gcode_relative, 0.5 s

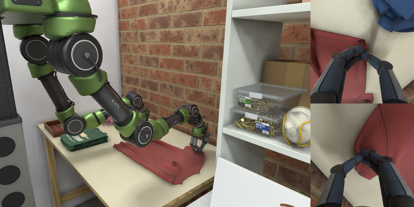R 716 -163 18, 0 0 -100, -98 20 0, 0, tips 0 -8 146, 12 5 147, -12 6 147. L 600 171 43, 0 0 -100, 99 16 0, 0, tips 0 5 146, 12 -5 146, -12 -5 146. Base. Camera -162 -878 587, 61 75 -27, 77 -63 0

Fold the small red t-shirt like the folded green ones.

T1 G91 G1 X-7.4 Y-1.7 Z12.0
T1 M100 (thumb) 0.0 23.7 -18.0
T1 M100 (index) 0.0 -19.3 -12.2
T1 M100 (middle) 0.0 -19.5 -12.3
T2 G91 G1 X0.3 Y0.0 Z-0.3
